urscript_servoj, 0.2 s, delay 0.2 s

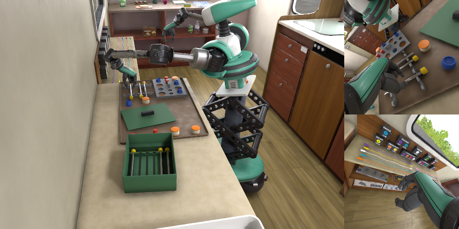R joints 106 66 -73 112 76 -77 37, 558 -233 179, 0 1 -100, 99 17 0, 30, tips 15 25 124, 24 69 125, 7 69 125, -10 40 66, -21 39 60. L joints -59 141 53 55 140 -103 -137, 552 320 52, 3 2 -100, 82 57 3, 5, tips 15 -32 125, 15 -61 126, 6 -44 74, -10 -40 66, -22 -39 60. Torso joints 153. Base. Camera -277 1524 779, 35 -77 -54, -91 -42 0
servoj([1.8493, 1.1527, -1.2676, 1.9558, 1.3289, -1.3438, 0.6404]) # right
rq_move(177) # right
set_thumb([0.015, 0.025, 0.124]) # right
set_index([0.024, 0.069, 0.125]) # right
set_middle([0.007, 0.069, 0.125]) # right
set_ring([-0.010, 0.040, 0.066]) # right
set_little([-0.021, 0.039, 0.060]) # right
servoj([-1.0328, 2.4622, 0.9295, 0.9565, 2.4447, -1.7937, -2.3899]) # left
rq_move(242) # left
set_thumb([0.015, -0.032, 0.125]) # left
set_index([0.015, -0.061, 0.126]) # left
set_middle([0.006, -0.044, 0.074]) # left
set_ring([-0.010, -0.040, 0.066]) # left
set_little([-0.022, -0.039, 0.060]) # left
set_torso([0.153])
set_base([0.000, 0.000, 0.0000])

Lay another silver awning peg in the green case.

servoj([1.8495, 1.1537, -1.2672, 1.9569, 1.3292, -1.3439, 0.6406]) # right
rq_move(176) # right
set_thumb([0.015, 0.024, 0.124]) # right
servoj([-1.0812, 2.4649, 0.9253, 0.9488, 2.4329, -1.7567, -2.4207]) # left
rq_move(255) # left
set_thumb([0.015, -0.036, 0.125]) # left
set_index([0.016, -0.056, 0.126]) # left
set_little([-0.021, -0.039, 0.060]) # left
set_base([0.000, 0.000, -0.0001])
